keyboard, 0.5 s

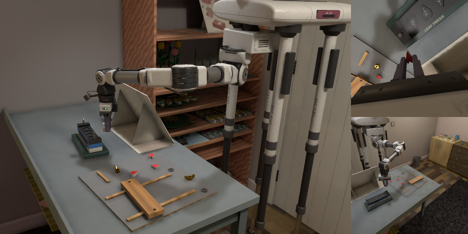R -270 551 1317, 1 100 0, -5 0 100, 17. Base. Camera 677, 1 35 94, 100 -3 0

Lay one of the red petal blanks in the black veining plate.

> a86 f4 w84 q17 x3
